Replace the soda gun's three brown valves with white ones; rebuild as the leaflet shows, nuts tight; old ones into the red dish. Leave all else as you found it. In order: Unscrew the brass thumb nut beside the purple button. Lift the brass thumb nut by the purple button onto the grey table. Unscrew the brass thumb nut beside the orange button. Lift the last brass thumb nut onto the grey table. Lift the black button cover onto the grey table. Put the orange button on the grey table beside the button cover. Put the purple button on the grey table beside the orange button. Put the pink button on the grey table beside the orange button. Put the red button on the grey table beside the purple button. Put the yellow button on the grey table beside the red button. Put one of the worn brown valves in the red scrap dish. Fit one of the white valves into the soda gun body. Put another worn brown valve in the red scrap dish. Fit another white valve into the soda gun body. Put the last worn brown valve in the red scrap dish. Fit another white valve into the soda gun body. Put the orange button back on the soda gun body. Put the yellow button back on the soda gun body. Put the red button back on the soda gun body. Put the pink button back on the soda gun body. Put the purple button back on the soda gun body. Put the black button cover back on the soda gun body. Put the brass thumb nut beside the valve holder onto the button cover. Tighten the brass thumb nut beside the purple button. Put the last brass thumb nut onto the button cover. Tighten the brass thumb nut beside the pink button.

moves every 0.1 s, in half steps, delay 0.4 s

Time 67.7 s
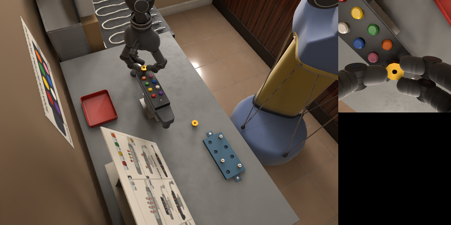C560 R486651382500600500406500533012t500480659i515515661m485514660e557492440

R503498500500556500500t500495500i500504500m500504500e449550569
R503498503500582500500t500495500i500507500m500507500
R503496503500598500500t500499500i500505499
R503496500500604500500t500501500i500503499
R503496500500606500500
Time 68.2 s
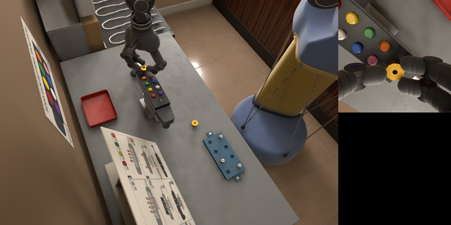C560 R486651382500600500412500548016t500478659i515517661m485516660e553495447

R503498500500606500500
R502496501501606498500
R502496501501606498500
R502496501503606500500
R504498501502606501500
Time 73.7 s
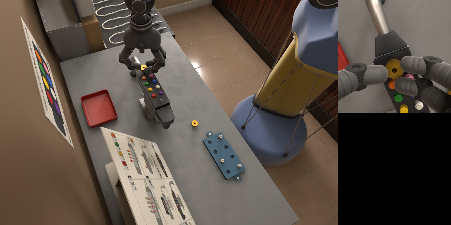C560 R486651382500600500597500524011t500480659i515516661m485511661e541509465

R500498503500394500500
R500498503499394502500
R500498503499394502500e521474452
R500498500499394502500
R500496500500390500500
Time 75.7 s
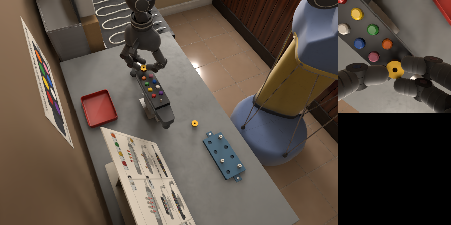C560 R486650382500600500407500536010t500481659i515517661m485510660e558490438

R503492500i500491495
R503482500t500508496i500490494m500496499e491508511
R503474503500504500500e489510530
R510470510497518500500e485514557
R517478524496532502500t500506497i500492495m500498499e476524586
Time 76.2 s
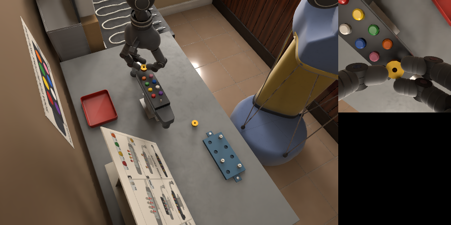C560 R486650382500600499407500536010t500481659i515517661m485510660e558490440

R527504540496548502500e468536603
R535534552496556502500t500507496i500491494
R542560560496560502500t500508496i500490494m500497499
R543570561495560503500t500508495
R543578561496558505500
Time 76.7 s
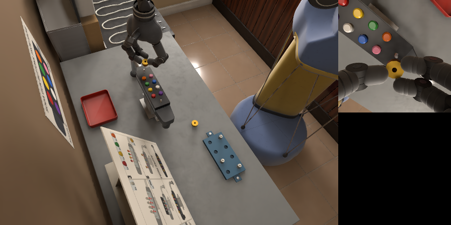C560 R488645385499600497414500550010t500481659i515516661m485509660e557492453

R542582560496554505500
R537582553496550505500
R533582548499546504500
R527574537499538504500e464544507
R518562525499528504500
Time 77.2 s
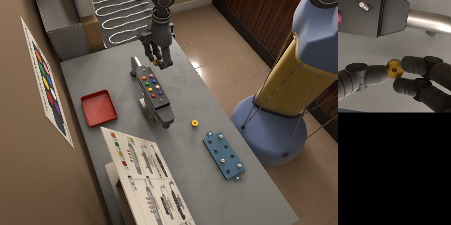C560 R498663400494600495451502587010t500481659i515516661m485509660e551502475

R511548514
R506532508500504500500
R503516503t500506496i500492495m500500501
hold
hold
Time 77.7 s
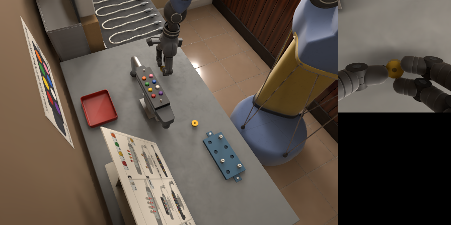C560 R504682410489599496483502599010t500481659i515516661m485509660e543512481

hold
hold
hold
R503496500
hold
R503496500
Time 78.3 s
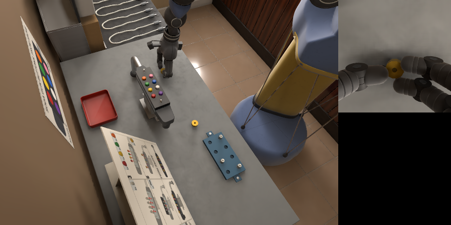C560 R505686410489599496484502599010t500481659i515517661m485509660e540516480

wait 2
R502498501
R502502501
R503504500
R503504500
R502504501500502503500
R502496501500500500500i500491494
R502496501500500500500t500507496
R502496501
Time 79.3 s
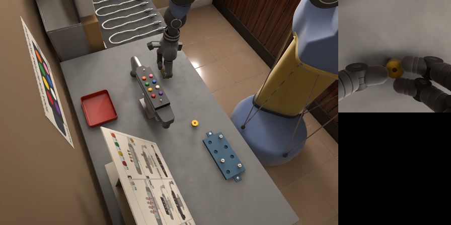C560 R505687410489599496484502599010t500481659i515517661m485509660e540516480

hold
hold
hold
Rt500505497i500493496
Rt500502499i500497499
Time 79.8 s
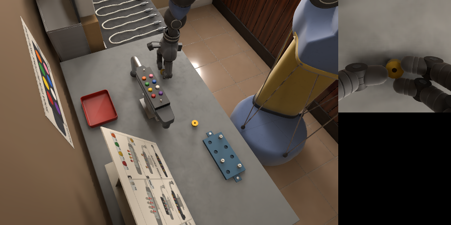C560 R505687410489599496484502599010t500480659i515516660m485509660e539517480

Rt500499500i500501500m500501500
Rt500498500i500502500m500503500
Rt500496500i500504500m500504500
Rt500495500i500505500m500505500
Rt500489501i500512500m500517500
Rt500485504i500518505m500524503
Rt500483512i500524518m500529515
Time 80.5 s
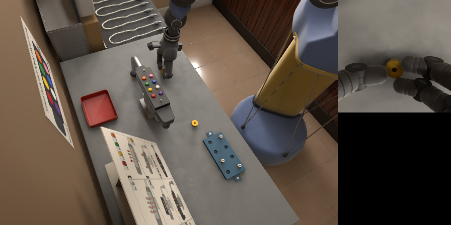C560 R505687410489599496484502599011t500480659i515517660m485510660e540516480

Rt500484516i500517516m500517514
Rt500490511i500509509
Rt500495505m500506505
Rm500507504
Rm500508504
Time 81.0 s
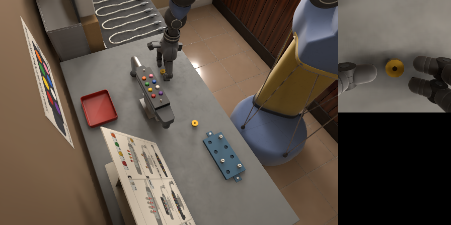C560 R505687410489599496484502599050t500463664i515537668m485534666e540516480

Rt500483501i500497500m500503502
Rt500501500i500501500m500506502
Rt500503500i500501500m500507502
R503492503t500509499i500501500m500508502
R503476503m500509502
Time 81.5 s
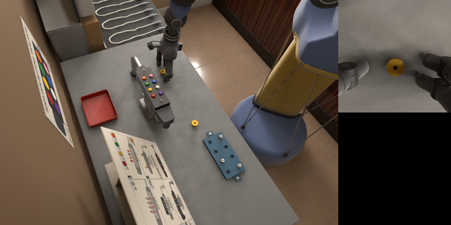C560 R505686410489599497484502599068t500453675i515546677m485541675e540516480

R502448501497502500500
R501420498499506502500m500500499
R502402491500516500500m500498499
R500396482503526497500e535470518
R493396464502538494500m500498500e515494517
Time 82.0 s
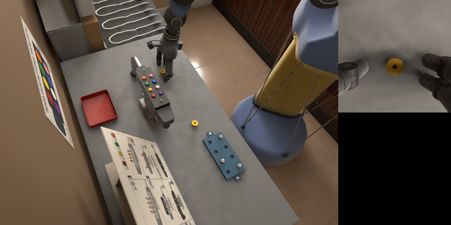C560 R505685410489599497484502599071t500452676i515546677m485547678e541515480

R488404449502548494500m500499500e487518513
R485418433502556494500e465530489
R482428418501564493500e459526459
R479442408502570491500
R480456404502570491500
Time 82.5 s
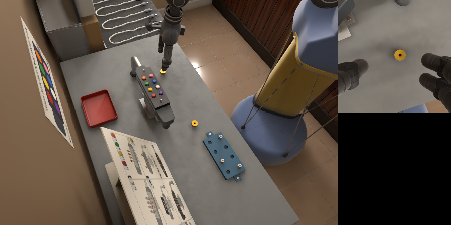C560 R504661406490599498502502600071t500453676i515546677m485547677e552505485

R480472404499570492500
R481486412498566493500
R483496426497558495500
R487504443497548497500
R495510462497532497500
